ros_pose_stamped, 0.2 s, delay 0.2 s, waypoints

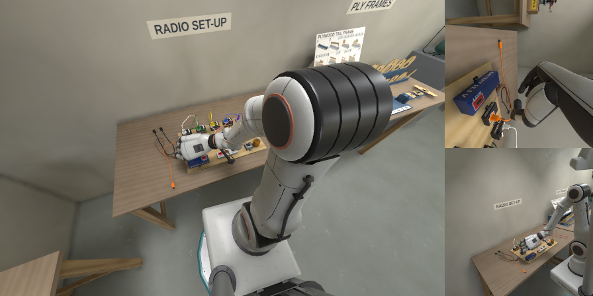R 490 207 101, 73 31 -60, -34 94 7, 8, tips 24 45 155, 25 88 156, 9 61 105, -14 58 94, -31 55 84. Base. Camera 11 139 715, 57 -15 -81, -25 -97 0
pose: {position: {x: 0.4901, y: 0.2068, z: 0.1007}, orientation: {x: -0.141, y: 0.884, z: 0.107, w: 0.432}}
gripper: {position: 0.0080}
thumb: {thumb_x: 0.0237, thumb_y: 0.0452, thumb_z: 0.1548}
index: {index_x: 0.0249, index_y: 0.0879, index_z: 0.1565}
middle: {middle_x: 0.0092, middle_y: 0.0611, middle_z: 0.1049}
ring: {ring_x: -0.0143, ring_y: 0.0577, ring_z: 0.0936}
little: {little_x: -0.0307, little_y: 0.0553, little_z: 0.0842}
base: {forward: 0.0000, left: 0.0000, turn_left: 0.000}

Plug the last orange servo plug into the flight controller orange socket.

pose: {position: {x: 0.4912, y: 0.2057, z: 0.1003}, orientation: {x: -0.141, y: 0.885, z: 0.108, w: 0.432}}
gripper: {position: 0.0078}
thumb: {thumb_x: 0.0238, thumb_y: 0.0453, thumb_z: 0.1548}
index: {index_x: 0.0244, index_y: 0.0881, index_z: 0.1572}
middle: {middle_x: 0.0091, middle_y: 0.0614, middle_z: 0.1053}
ring: {ring_x: -0.0143, ring_y: 0.0576, ring_z: 0.0937}
little: {little_x: -0.0303, little_y: 0.0553, little_z: 0.0843}
base: {forward: -0.0039, left: 0.0039, turn_left: 0.000}
